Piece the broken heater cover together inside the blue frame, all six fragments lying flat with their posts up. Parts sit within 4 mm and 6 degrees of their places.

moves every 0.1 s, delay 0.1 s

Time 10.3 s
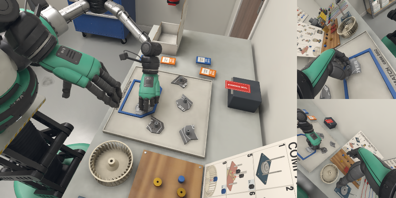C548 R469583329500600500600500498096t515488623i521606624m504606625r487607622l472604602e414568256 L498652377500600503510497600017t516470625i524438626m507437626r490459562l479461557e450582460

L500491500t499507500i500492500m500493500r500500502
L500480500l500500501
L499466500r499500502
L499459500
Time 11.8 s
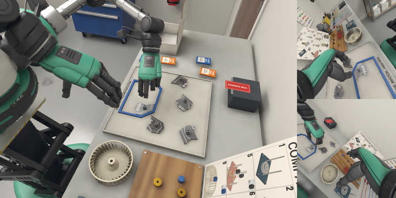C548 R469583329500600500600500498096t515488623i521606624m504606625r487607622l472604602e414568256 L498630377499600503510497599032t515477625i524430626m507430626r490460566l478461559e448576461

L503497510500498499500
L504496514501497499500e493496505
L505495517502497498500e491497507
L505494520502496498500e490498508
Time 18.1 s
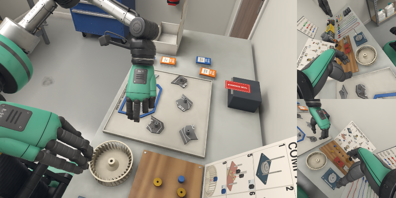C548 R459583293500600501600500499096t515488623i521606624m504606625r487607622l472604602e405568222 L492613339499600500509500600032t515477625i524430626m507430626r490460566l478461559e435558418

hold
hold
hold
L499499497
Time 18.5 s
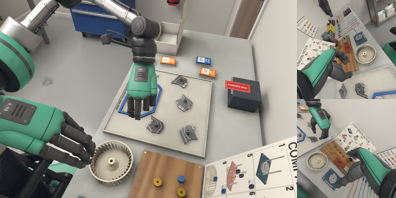C548 R459583295500600500600500499096t515488623i521606624m504606625r487607622l472604602e405568222 L493613341499600500509500600032t515477625i524430626m507430626r490460566l478461559e435558418

hold
hold
hold
hold
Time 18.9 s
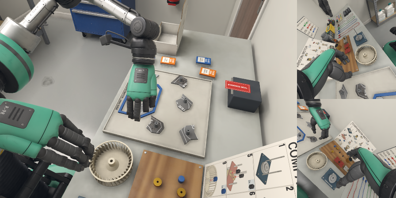C548 R459583295500600500600500499096t515488623i521606624m504606625r487607622l472604602e405568222 L493613341499600500509500600032t515477625i524430626m507430626r490460566l478461559e435558418

L503502500500499500500
L510506500500497500500e506508500
L524516501500492500500e513516498
L537525503500488500500e519523496
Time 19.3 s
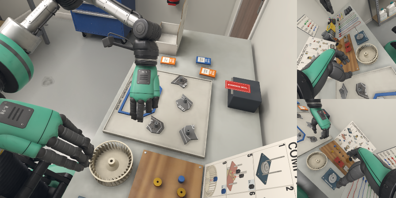C548 R459583295500600500600500499096t515488623i521606624m504606625r487607622l472604602e405568222 L496615340499600500506500600032t515477625i524430626m507430626r490460566l478461559e436559418

L546531506500485499500e522528494
L551534508500483499500e521525489
L552536509500482499500
L552534509500483499500
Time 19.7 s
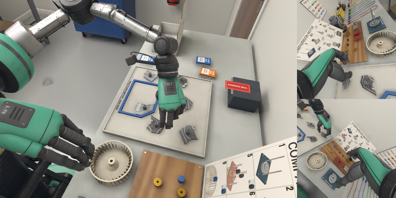C548 R459583295500600500600500499096t515488623i521606624m504606625r487607622l472604602e405568222 L519631344499600500480500598032t515477625i524430626m507430626r490460566l478461559e448572412

L549531511500484499500
L543528511500486498500
L529519508500490498500
L515510505500495499500
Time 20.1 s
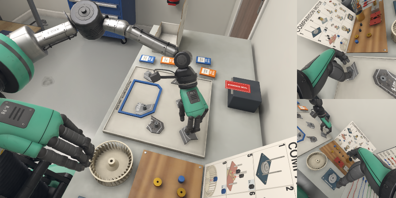C548 R459583295500600500600500499096t515488623i521606624m504606625r487607622l472604602e405568222 L535642347499600500462500593032t515477625i524430626m507430626r490460566l478461559e454578404

L506502502500498499500
hold
hold
L500500500
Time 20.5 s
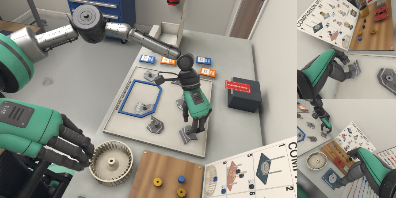C548 R459583295500600500600500499096t515488623i521606624m504606625r487607622l472604602e405568222 L538644348500600500459500591032t515477625i524430626m507430626r490460566l478461559e455580402

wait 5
L499500500
hold
hold
L500500499
hold
L500501500t500495500i500504500m499504500
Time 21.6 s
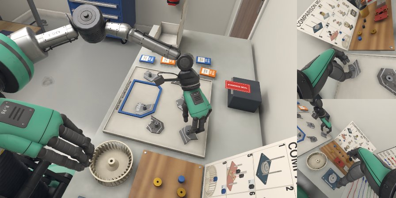C548 R459583295500600500600500499096t515488623i521606624m504606625r487607622l472604602e405568222 L538644348500600500459500591032t515477625i524430626m507430626r490460566l478461559e455580402

L500504501t501494499i499503499m499502499
L501508500t501493498i499503499m500503499r500500498l501500498
L501514500t500495500i500505500m500505500r501500500l501500500
L501517500i500503500m500504500r500500501l500500501
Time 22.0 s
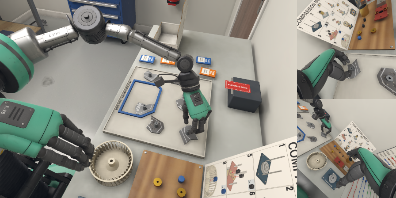C548 R459583295500600500600500499096t515488623i521606624m504606625r487607622l472604602e405568222 L538647348500600500459500591022t515470624i523434625m506433625r490460565l479461558e456582402

L501516500i500504500m500504500
L500511500t500496500i500504500m500505500
Lt500495499
Lt500495500i500504500m500505500
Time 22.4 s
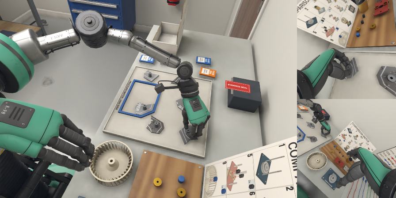C548 R459583295500600500600500499096t515488623i521606624m504606625r487607622l472604602e405568222 L538653348500600500459500591013t515467625i523439625m506440625r490460566l478461560e456585402

L500499500t500496500i500505500m500504500
Lt500501500i500505500m500505500
Lt500496498i500501499m500501499r500500499l501500499
Lt501494498r500500497l501500498
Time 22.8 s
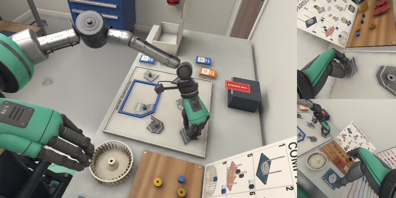C548 R459583295500600500600500499096t515488623i521606624m504606625r487607622l472604602e405568222 L539653348500600500459500591008t515466625i524443626m506444626r490460566l478461560e456585401

Lt501492498i499501499m500501499l501500497
Lm500503499r500500497
Lt500495499r500500497l500499498
hold
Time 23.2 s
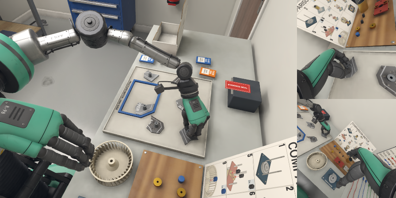C548 R459583295500600500600500499096t515488623i521606624m504606625r487607622l472604602e405568222 L538653348500600500459500591007t515463624i524441625m506442625r490460563l479461557e456585401

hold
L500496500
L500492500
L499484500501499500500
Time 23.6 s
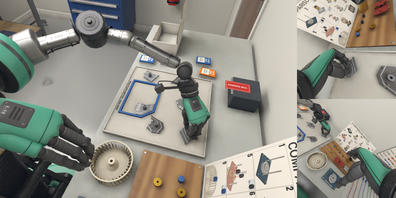C548 R459583295500600500600500499096t515488623i521606624m504606625r487607622l472604602e405568222 L539651348500600500459500591007t515464624i523441625m506443625r490460561l479460556e456584402

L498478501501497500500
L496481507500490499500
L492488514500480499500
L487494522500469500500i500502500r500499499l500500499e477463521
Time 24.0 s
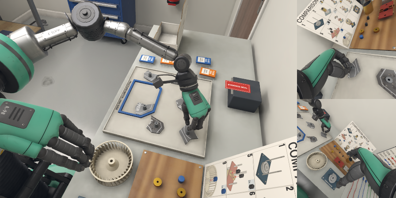C548 R459583295500600500600500499096t515488623i521606624m504606625r487607622l472604602e405568222 L537645350501600501449500586001t515460623i523443625m506445624r490460561l479460556e454579404

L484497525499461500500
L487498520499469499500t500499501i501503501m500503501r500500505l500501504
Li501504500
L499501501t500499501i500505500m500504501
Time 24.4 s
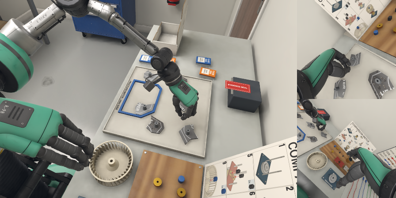C548 R459583295500600500600500499096t515488623i521606624m504606625r487607622l472604602e405568222 L532643359501600500417501555000t515459624i524446626m506447625r490460565l478461558e444562409

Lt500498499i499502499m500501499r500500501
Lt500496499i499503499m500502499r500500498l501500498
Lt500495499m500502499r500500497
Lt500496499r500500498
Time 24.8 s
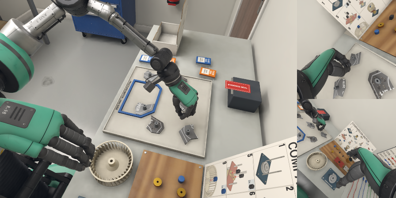C548 R459583295500600500600500499096t515488623i521606624m504606625r487607622l472604602e405568222 L532644359501600501417501555000t515458624i524448625m506448625r490460564l479461558e444562409

L500498500t500499499i500499500m500499499
L500497500t500508500i501491501m500491500r500500501l500500501
L500494500t500517500i501487500m500483501r500500502l500500502e498502505
L500490499t500517500i500487500m500484500r500500502e498503506
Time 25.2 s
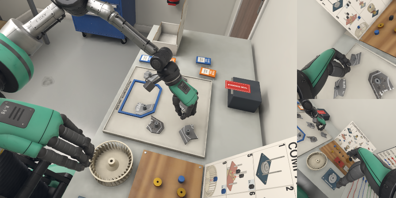C548 R459583295500600500600500499096t515488623i521606624m504606625r487607622l472604602e405568222 L532643359501600501417501555010t515465624i524441626m507440625r490460564l479461558e444562410

L503492495500503500500i499489500m500490500e502508504
L507498489500507500500t500505500r500500501e509516501
L510508483500511501500i500497500m500499500e515524496
L513514478500513501500
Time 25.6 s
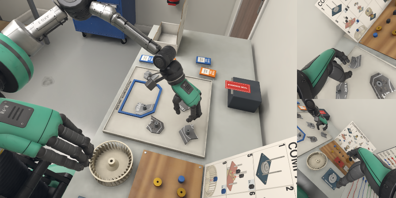C548 R459583295500600500600500499096t515488623i521606624m504606625r487607622l472604602e405568222 L535642354501600501423500563031t515476624i523430626m507430625r490460566l479461559e447568410

L511515481500511501500
L507509488499507500500
L502504495
hold
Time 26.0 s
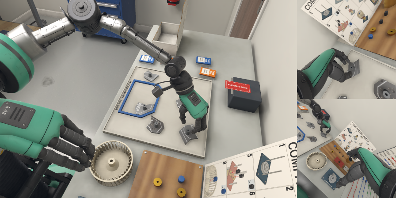C548 R459583295500600500600500499096t515488623i521606624m504606625r487607622l472604602e405568222 L538647348500600500430500572031t515477624i524430626m507430625r490460566l479461559e452575406

hold
hold
hold
hold
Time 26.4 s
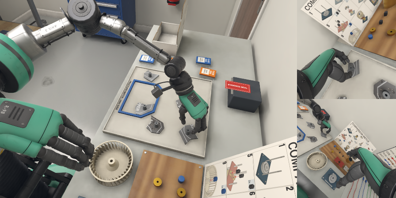C548 R459583295500600500600500499096t515488623i521606624m504606625r487607622l472604602e405568222 L538647348500600500430500572031t515477624i524430626m507430625r490460566l479461559e452575406

L500503499t500499500i500502500m500501500
L500506499t500493500i500507500m500506500
L500511499t500489500i500511500m500511500
L501513500t500496499i500502499m500502499r500500499
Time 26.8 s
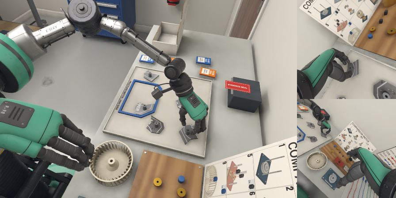C548 R459583295500600500600500499096t515488623i521606624m504606625r487607622l472604602e405568222 L538649348500600500430500572019t515471624i524437626m507436625r490460566l479461559e452576406

L500512500t500501500i500502500m500501500r499500500
L500508500t500498500i500505500m500504500r500500501
L499504500t500498501i500504501m500504501r500500501
Lt500496500i500506500m500505500
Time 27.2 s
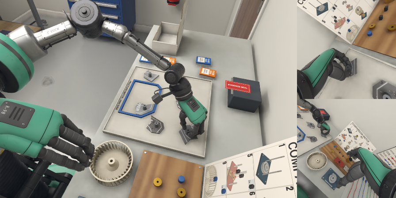C548 R459583295500600500600500499096t515488623i521606624m504606625r487607622l472604602e405568222 L538653348500600500430500572012t515468624i524441626m507440625r490460566l479461559e453578405

Lt500496500m500505500
L500500500t500495500i500505499m500505500
Lt500499500i499505500m500501500
Lt500496499i499503499m499501499r500500498l500500499
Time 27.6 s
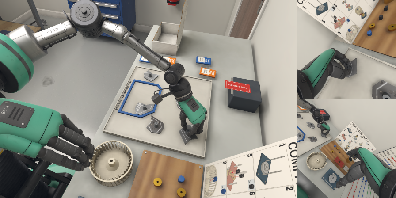C548 R459583295500600500600500499096t515488623i521606624m504606625r487607622l472604602e405568222 L538653348500600500430500572008t515467625i524445626m507443626r490460566l479461559e453578405

Lt500495498r500500497l500499498
Lr500500497l501500497
Lm500502499r500500497l501500498
Ll500500498
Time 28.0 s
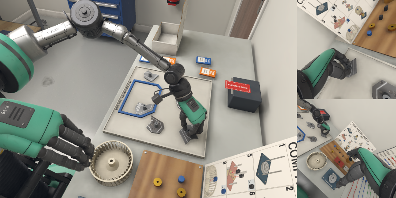C548 R459583295500600500600500499096t515488623i521606624m504606625r487607622l472604602e405568222 L538653348500600500430500572007t515466624i524445626m506443625r490460563l479461556e453578405

hold
Lr500499498l500499499
L500499500
L500496500
L500491500
L499484500
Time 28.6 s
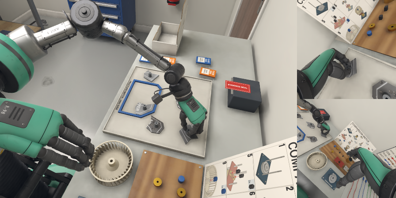C548 R459583295500600500600500499096t515488623i521606624m504606625r487607622l472604602e405568222 L538652348500600500430500572007t515466624i524445626m506443625r490459561l479460555e453577405

L498478502500498499500
L496481507500490499500
L493488513500481500500
L489494518500473500500e485466499
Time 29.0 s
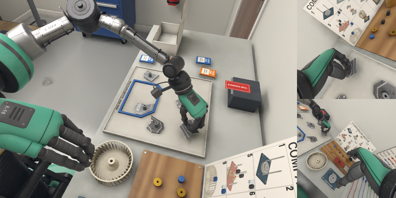C548 R459583295500600500600500499096t515488623i521606624m504606625r487607622l472604602e405568222 L537645350501600500423501564007t515466624i524445626m506443625r490459561l479460555e449569407

L487497521500468500500e483456485
L486498522500467500500e484459479
L487498522501469500500e487474488
L488500520501470500500e491487498
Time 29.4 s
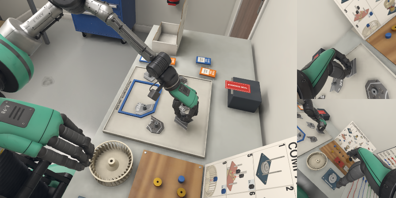C548 R459583295500600500600500499096t515488623i521606624m504606625r487607622l472604602e405568222 L531644359501600500403500523007t515466624i524445626m506443625r490459561l479460555e442554402

L487500521500467499500e493492502
L483500524500461499500e495498507
L480500525500457500500e500508513
L479500525501455500500e504516516
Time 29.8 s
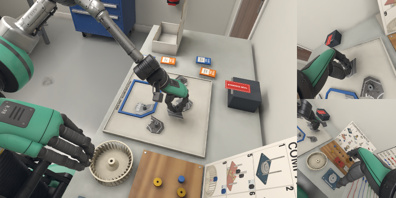C548 R459583295500600500600500499096t515488623i521606624m504606625r487607622l472604602e405568222 L525644370501600501404502471007t515466624i524445626m506443625r490459561l479460555e440553406

L479501525501454501500e508521514
L478502525500454501500e510525513
L477501524500454501500e509523510
L476501524500454501500e509521506
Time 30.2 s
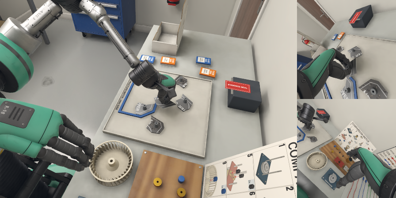C548 R459583295500600500600500499096t515488623i521606624m504606625r487607622l472604602e405568222 L516644380501600502443502418007t515466624i524445626m506443625r490459561l479460555e443562411

L476500522500456502500e508516502
L477500519500459502500
L481501514500467502500
L488503509500479502500
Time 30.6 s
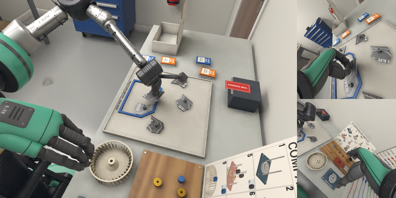C548 R459583295500600500600500499096t515488623i521606624m504606625r487607622l472604602e405568222 L507644389499600503502503400007t515466624i524445626m506443625r490459561l479460555e445567412

L494506504500490502500
L497511501500496501500
L499512500
L500508500
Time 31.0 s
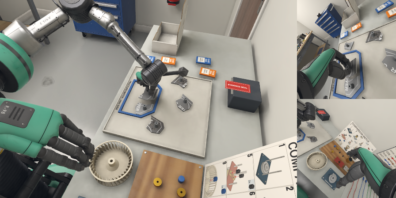C548 R459583295500600500600500499096t515488623i521606624m504606625r487607622l472604602e405568222 L504647391497600502516503401007t515466624i524445626m506443625r490459561l479460555e447569411

L500504500
hold
hold
hold
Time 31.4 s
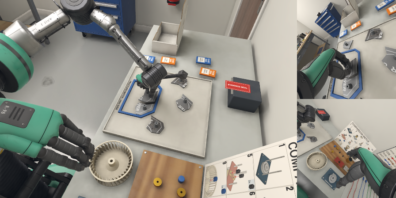C548 R459583295500600500600500499096t515488623i521606624m504606625r487607622l472604602e405568222 L504649391497600502516503401007t515466624i524445626m506443625r490459561l479460555e447569411

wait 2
L500501500
L500503500
L500505501
L499505501
L499505500
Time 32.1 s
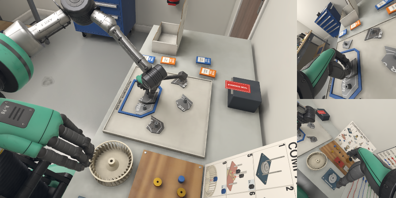C548 R459583295500600500600500499096t515488623i521606624m504606625r487607622l472604602e405568222 L504651391497600502516503401007t515466624i524445626m506443625r490459561l479460555e447570411

L500504498
L501503497
L501502497t500498500i500501500m500501500
L500502498t500499500i500501500m500501500
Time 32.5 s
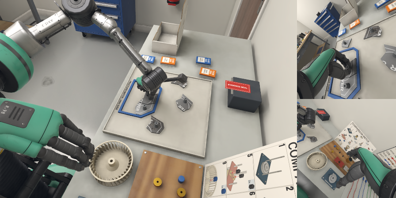C548 R459583295500600500600500499096t515488623i521606624m504606625r487607622l472604602e405568222 L504653390497600502516503401007t515466624i524445626m506443625r490459561l479460555e448570410

L500501499t500501500i500499500m500499500
Lt500502500i500498500m500498500
Lt500503500i500497500m500497500
Lt500503500i500497500m500497500
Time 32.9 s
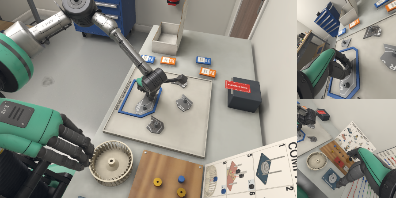C548 R459583295500600500600500499096t515488623i521606624m504606625r487607622l472604602e405568222 L504653390497600502516503401011t515468624i524443626m506440626r490459561l479460555e448570410

Li500497500m500497500
Lt501500500i500495500r500500502l500500502
Lt500499500r500501503
L500497500t500503500i500494500m500496500
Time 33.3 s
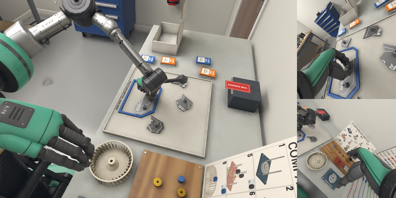C548 R459583295500600500600500499096t515488623i521606624m504606625r487607622l472604602e405568222 L504653390497600502516503401016t515469624i524439626m506438626r490459562l478460556e448570410

L500493500t500507500i500492500m500492500r500500502l500500502
L499485500r500500502
L499475501500501500500r500500502
L500473506500506500500l500501501
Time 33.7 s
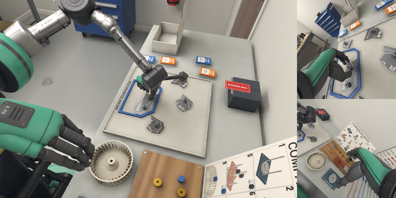C548 R459583295500600500600500499096t515488623i521606624m504606625r487607622l472604602e405568222 L504648390497600502516503401030t515475624i524431626m506430626r490460565l478460558e447569410

L501480515500514500500
L503490528499524499500
L503496540499534499500l501500501
L501501544500538499500
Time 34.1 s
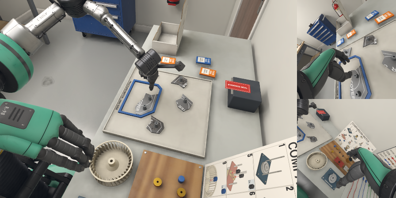C548 R459583295500600500600500499096t515488623i521606624m504606625r487607622l472604602e405568222 L506641399499600502489501401031t515476624i524430626m506430626r490460566l478461559e440566419

L499504542500537499500e454540553
L498506539499535500500e451560549
L498508532499530500500e458580536
L499510525500526500500e466589518
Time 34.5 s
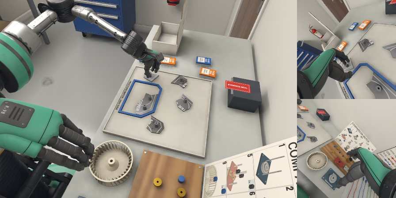C548 R459583295500600500600500499096t515488623i521606624m504606625r487607622l472604602e405568222 L506643418500600499435500424031t515476624i524430626m506430626r490460566l479461560e416592444

L498510524500523500500e473576504
L496507521501516500500e478550499
L496504514501510500500e487529497
L499501506
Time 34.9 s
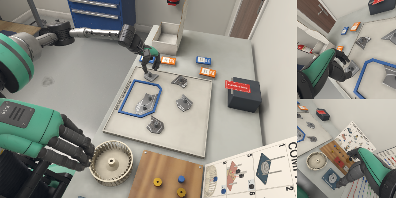C548 R459583295500600500600500499096t515488623i521606624m504606625r487607622l472604602e405568222 L505646425500600500418500443031t515476624i524430626m506430626r490460566l479461560e407616445

L500500502500502500500
hold
hold
hold
L499503499t500499500i500502500m500502500
